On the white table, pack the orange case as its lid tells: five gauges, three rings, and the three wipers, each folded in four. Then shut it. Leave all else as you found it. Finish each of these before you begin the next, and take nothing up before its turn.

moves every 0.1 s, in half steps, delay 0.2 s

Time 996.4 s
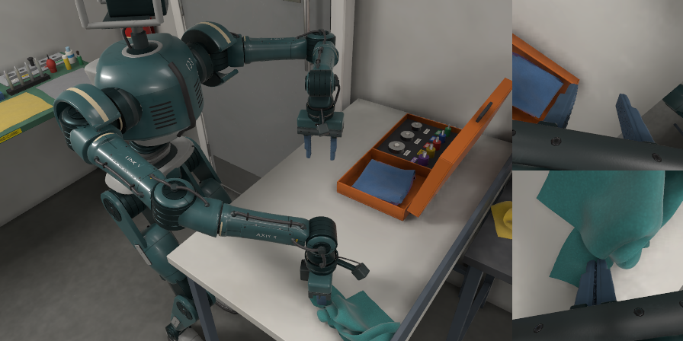C538 R518721403501600500483500401001e445648413 L525679486501600501403500525052e532634560

R498506501
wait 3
R498504501
hold
hold
R498496501501500502540
R498484501501500502540
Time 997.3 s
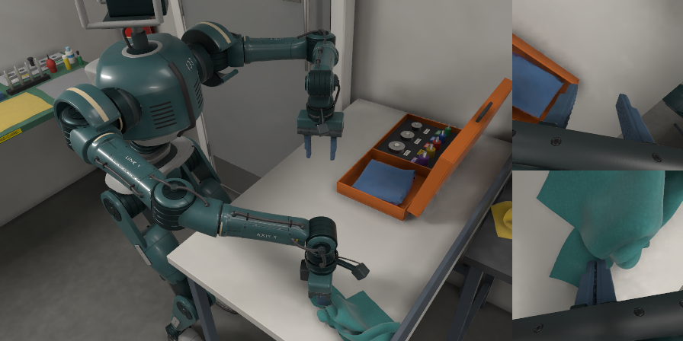C538 R518721403501600500483500401001e445648413 L525679486501600501403500525052e532634560

R501472502500500500540
R502464503500500500537
R502464508
R501466511
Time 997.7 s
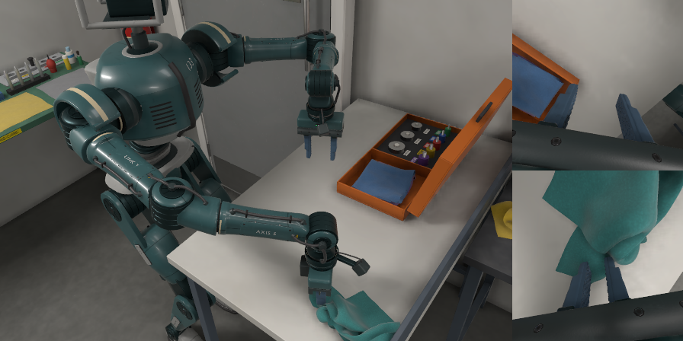C538 R518717403500600500483500401024e445646411 L525679486501600501403500525052e532634560

R502468515
R502470520
R503476517
R503486510
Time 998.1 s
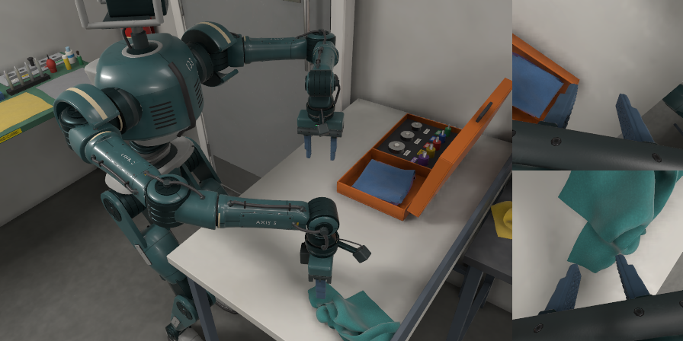C538 R518709406500600500483500402048e444643410 L525679486501600501403500525052e532634560

R500494504
hold
hold
hold
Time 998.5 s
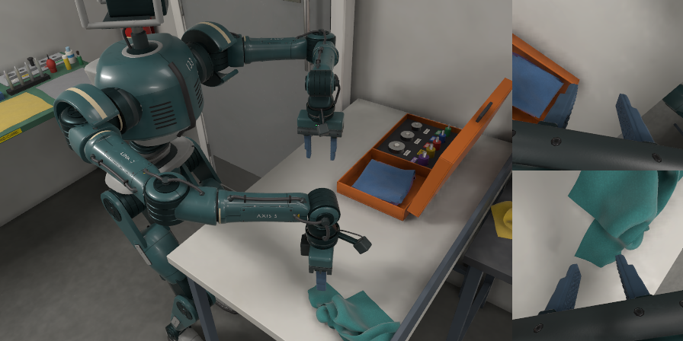C538 R518707408500600500483500402048e444641409 L525679486501600501403500525052e532634560

R503506501500492500503
R504512502500486500500
R505518504500480500500
R505522504500476500500
R506522503500476500500
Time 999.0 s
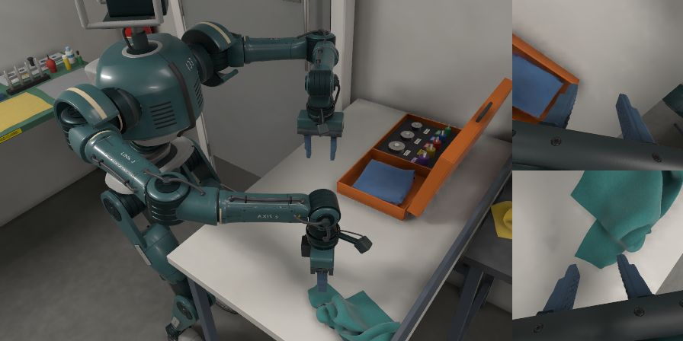C538 R519708409500600500488500401051e445642410 L525679486501600501403500525052e532634560

R506522503500476500500
R505522504500474500500
R504524502500476500500
R505526502500484500500
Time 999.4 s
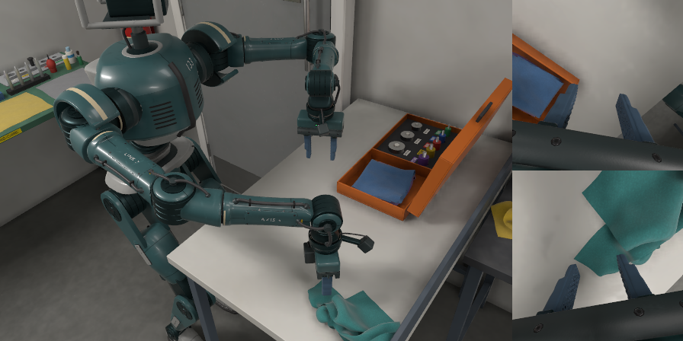C538 R520712409500600500506500400051e446644413 L525679486501600501403500525052e532634560

R504530502499492498500
R501526502
R500518500500500500500
hold
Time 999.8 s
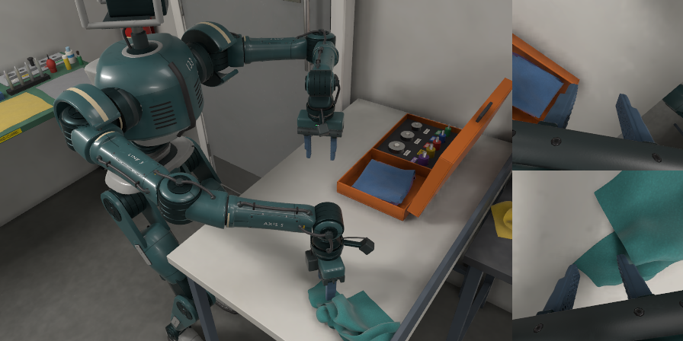C538 R521718410500600500519500402051e448647416 L525679486501600501403500525052e532634560

R500502500
hold
hold
hold
